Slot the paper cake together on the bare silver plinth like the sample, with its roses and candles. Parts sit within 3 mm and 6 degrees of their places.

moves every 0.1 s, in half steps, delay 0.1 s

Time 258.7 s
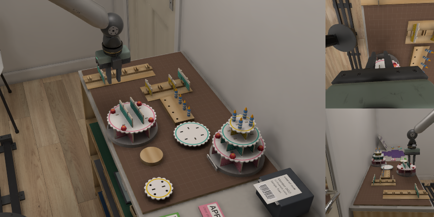C538 R457717570496599510591500541023e390608538

R461510603513504506500
R461512603513504504500
R460516601510504502500
R462522599509504503500
R463524594509502503500
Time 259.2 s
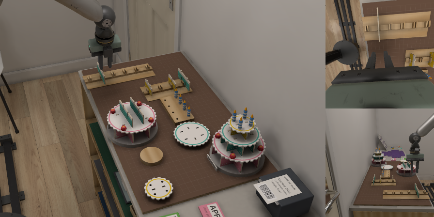C538 R446721598492598521593500537023e389612547

R471530577507502503500
R478534558
R489534532
R495528509
R500516500
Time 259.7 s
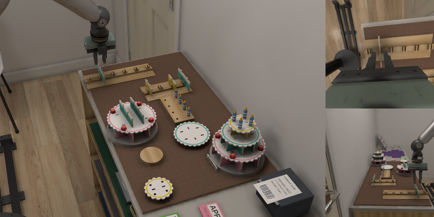C538 R440730614491597524593500536023e391618554

R500508500
hold
R502500498
hold
hold
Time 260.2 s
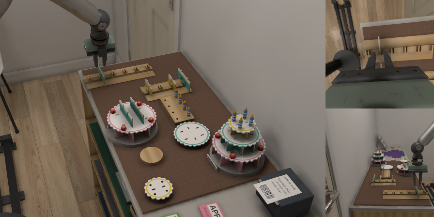C538 R440731614491597524593500536023e391618554

R500518500
R500536500
R502538500
R500530498
R500518500
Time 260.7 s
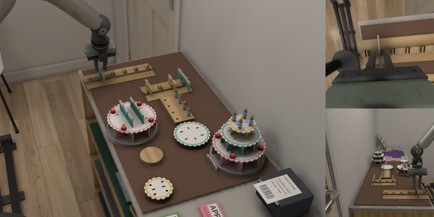C538 R440738614491597524593500536023e394622556

R500510500
hold
hold
R500500500500500500477
hold
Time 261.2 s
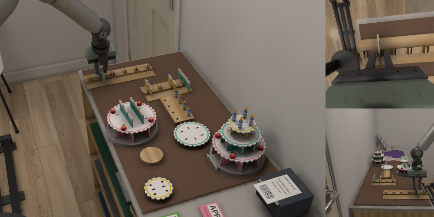C538 R440740614491597524593500536023e394623556

hold
hold
hold
hold
R500476500e498488488
R501452496e489476481
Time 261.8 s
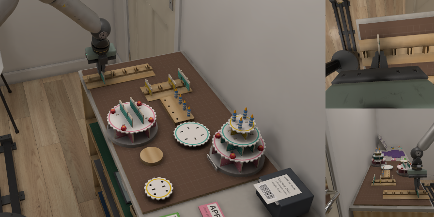C538 R440738614491597524593500536003e394622555

R512442474500508500500
R525444448500516500500
R537448420500532502500
R546456400500546502500
R551462395500556500500
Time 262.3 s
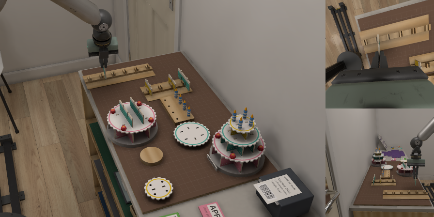C538 R448724597496596526599501513003e390611545

R553466393500564500500
R549470396498566500500
R548474398498564500500
R548476400500564500500
R549478396500566500500
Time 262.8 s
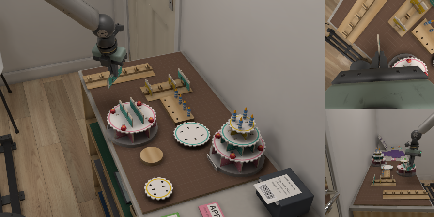C538 R461716569511597524589501454003e385604536

R551480391498566498500
R550482389498562500500
R550486389500554500500
R547492396500544500500
R538504415498530500500
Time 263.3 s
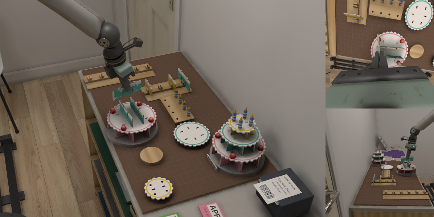C538 R475711539522597514551501414003e387604532

R527516439498518498500
R513522468500508498500
R502524490
R500516500
R500508502
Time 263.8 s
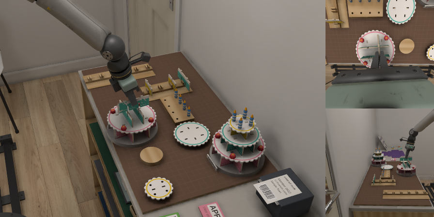C538 R479716530523596512544500410003e392607531

hold
R500502500
hold
hold
hold
R498504502
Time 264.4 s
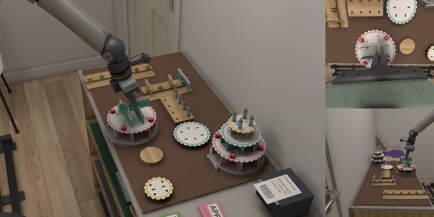C538 R479717530523596512544500410003e392607531

R499506504498500502500
R498510502
R500514500500500500500
R500518500
R500522500
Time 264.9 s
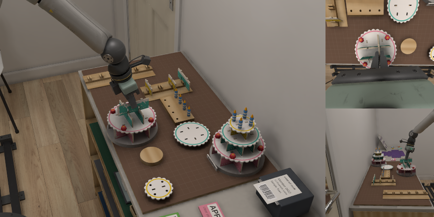C538 R479720531523597512544500410003e393608531

R500522500
R500518498
R500516498
R500514498
hold
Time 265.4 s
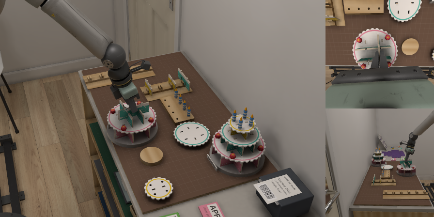C538 R479724530523597512544500410003e395610531

hold
hold
R500512502
R500522502
R500524502
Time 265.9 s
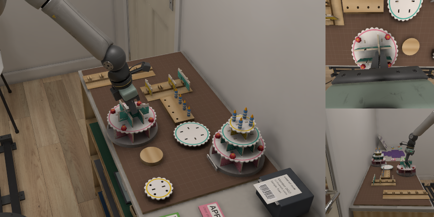C538 R479726530523597511544500410003e396611532

R500518502
R500514500
hold
hold
R500504500500498500517
R500500500
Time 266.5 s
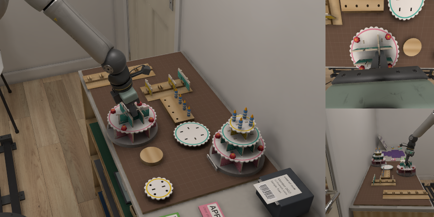C538 R479727530523597512544500410003e397612531

hold
hold
hold
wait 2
R500476500
R503452506
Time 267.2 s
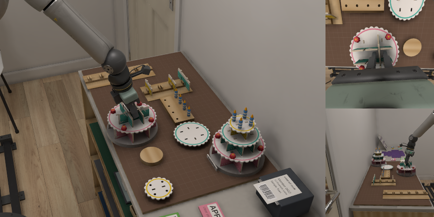C538 R479727530523597512545500411020e396611531

R514446528500502498500
R528456554501502496500
R542472577505502491500
R551486587506502487500
R557494595508502483500
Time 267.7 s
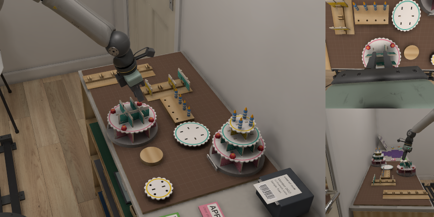C538 R486716543528595514543500410020e394611538

R557498597509504480540
R557502597509504478540
R559504594509504476540e517530530
R559506594511504476525
R558508592511504478500
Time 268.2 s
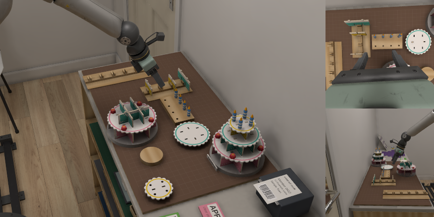C538 R502716570546587520540499408083e398620547

R559512594509504478500
R560512592509504478500
R561516586508504483500
R560522580506504485500
R554528567504502487500
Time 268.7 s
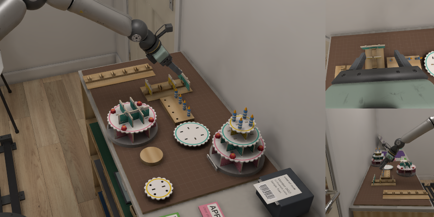C538 R518719595561576524537500407084e404639561

R546530548503500491500
R528530524
R509528507502500498500e507528507
R502516498
hold
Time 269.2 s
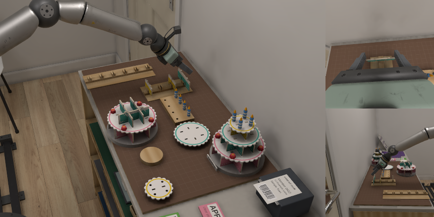C538 R526727604565572525536500407084e407651564

R502502498
hold
hold
hold
R498522500
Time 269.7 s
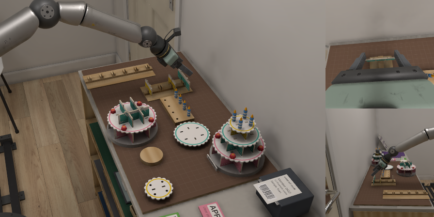C538 R526727604565572525536500407084e408651564

R498542500
R500536500
R500514502
R498502502
hold
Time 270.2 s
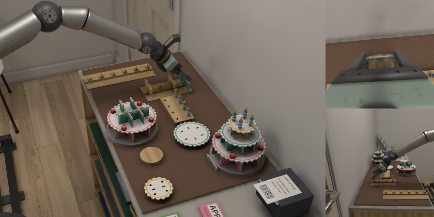C538 R526734604565572525536500407084e409654564

R500500500
R500500500500500500482
hold
hold
R500500500500500500495
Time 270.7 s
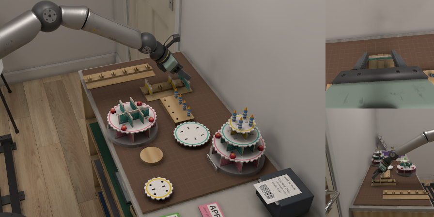C538 R525734604565572525536500407069e409654564

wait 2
R500476500
R497452496500498500500
R484440476500490500500
R469444454500478502500
R455452440500464502500
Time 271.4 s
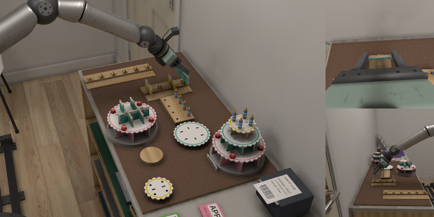C538 R522723599563572530544500410069e408640556

R446462439500454502500
R444466438500446502500
R442468436500438502500
R439468432502432500500
R437472432502430500500
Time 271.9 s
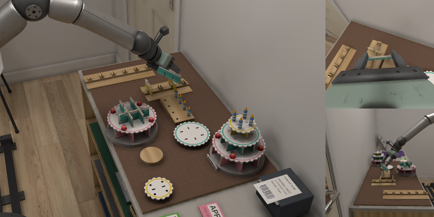C538 R507713581539572557583500444069e412624518

R437476430500430502500
R439480428500432502500
R436482425500432502500
R433482419500432502500
R430484413500432502500
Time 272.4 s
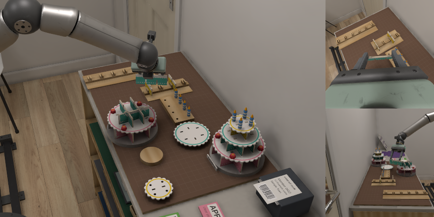C538 R489707562497572569600499504069e412624501

R427488406500436502500
R434496411500448502500
R449508427498466502500
R464520451498482502500
R482528476500492502500
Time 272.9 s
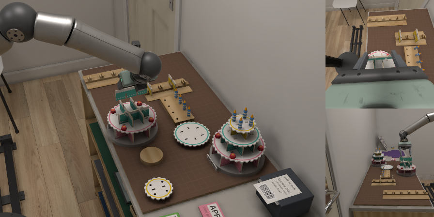C538 R474707542470572563590500543069e411624493

R497524492
R502514500
R500506500
hold
hold
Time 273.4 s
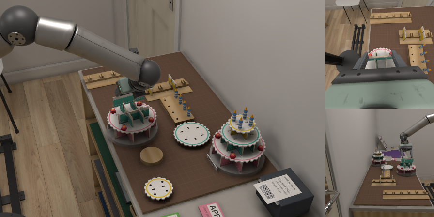C538 R473710541469572563590500544069e412626492

hold
R502504498
R502506498502500500500
R502510498e504508489
R500514500
R500520500
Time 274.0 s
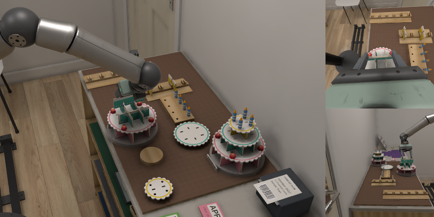C538 R473712540469571563590500544069e413627491

R500522500
R500520500
R500516502
R500514502
R500512502
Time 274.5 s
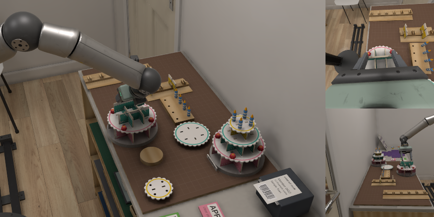C538 R473717540469571563590500544069e415629490

R500508500
hold
hold
hold
R498510500
R498518500
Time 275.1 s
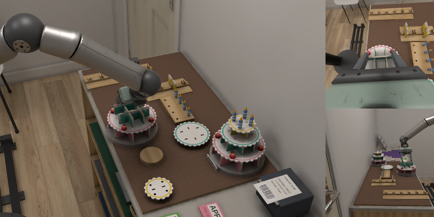C538 R473718540469571563590500544069e415630490

R500520500500498502500
R500518500
R500512500498500500500
hold
hold
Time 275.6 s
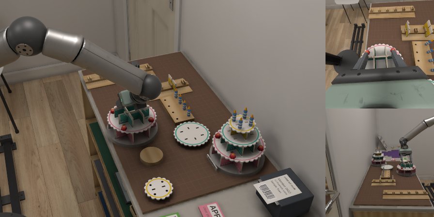C538 R473721541468571563589500545069e416632490

R500502500500500500513
R500500500
hold
hold
hold
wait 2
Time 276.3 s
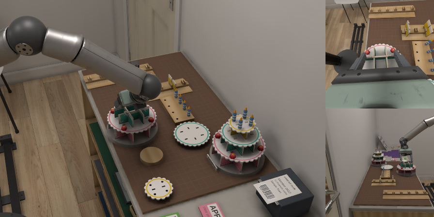C538 R473721541468571563589500545082e416632490

hold
R500498502
hold
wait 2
R505484493500500498500
R513466482501500496500
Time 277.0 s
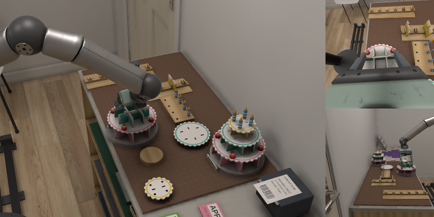C538 R474720540469571563589500545082e416631490

R529462465506500483500
R548468452509498468500
R565478446514496456500
R573490445516496447494
R573506447518496443500
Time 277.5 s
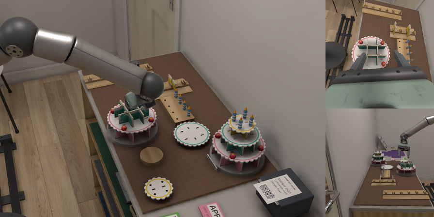C538 R488713528490571570583467545076e413630481

R570514451517498441500
R566522456517498441500e497548426
R564524456517496441500
R567528458518496443500
R565536464518498443500
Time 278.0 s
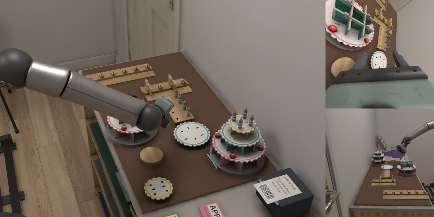C538 R506718515523554581549422538076e413645462

R562548469518498445500
R558556471517498449500
R548558485513498462500
R532554499507498477500
R520540511502500490500
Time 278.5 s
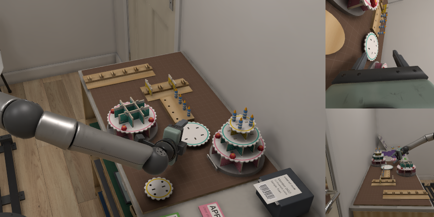C538 R520732510538530587513405528076e417675456

R512526512
R505512509
R501506506
hold
hold
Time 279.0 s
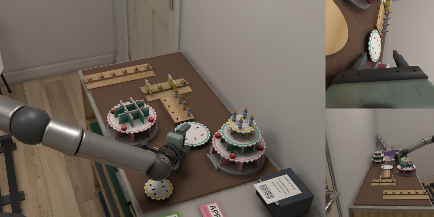C538 R522736512539530587512405527076e418679458

R500500500
hold
R503502504
R509504521
R515508536
R513506530
R506502513502500500468
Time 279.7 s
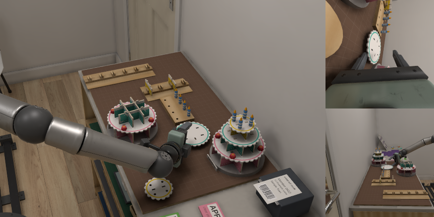C538 R524737517539530587512405527076e420680462

hold
R500498502
R500498502500500500471
R500498500
hold
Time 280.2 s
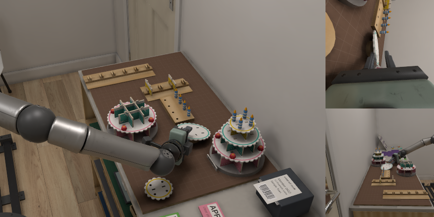C538 R525737518539529587512404527015e420681462

hold
R500500500500500500485
hold
R500498500
hold
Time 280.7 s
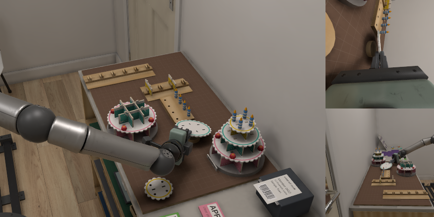C538 R525737518539529587512404527003e420680462

hold
hold
R498480500
R494456501
R478442501504498499500
R458440504508496497500
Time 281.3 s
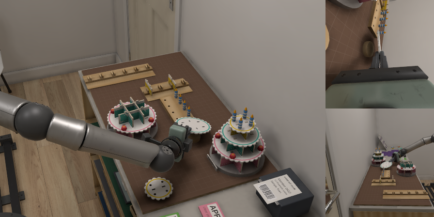C538 R524730518539529587512404526003e418674459

R436442507512496496500
R419446510513494494500
R411458511515494494500
R407466512517494493500
R405474512517492493500
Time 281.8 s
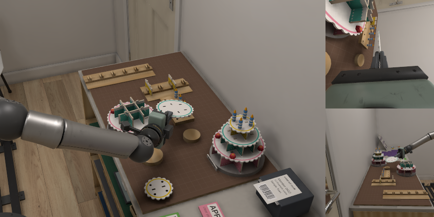C538 R503717520537517592507401515003e404664442

R403480512517492493500
R405490512515494494500e441526446
R409500512514494496500e447530453
R427512509510496497500
R449524508506498497500
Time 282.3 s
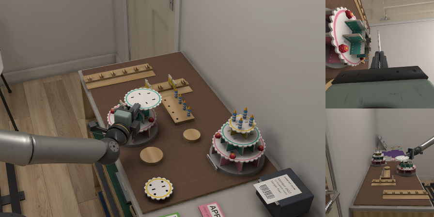C538 R478714524532502595501400502003e389670429

R472530504
R490528501
R500518500
R502508500
hold
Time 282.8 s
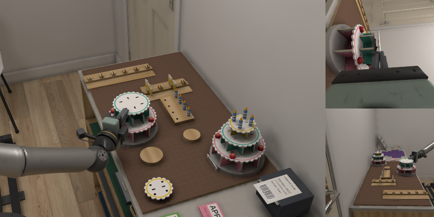C538 R473720524532500595500400500003e388674427

R500502500
hold
hold
hold
R498498500489500494500
R496498501480500489500
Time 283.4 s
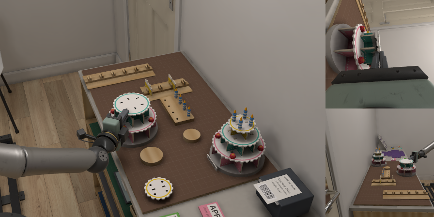C538 R473720524532503595498400504003e387673427

hold
R500502500496498499500
R503504495498498500500
R505502491498500500500
R501504494498504500500
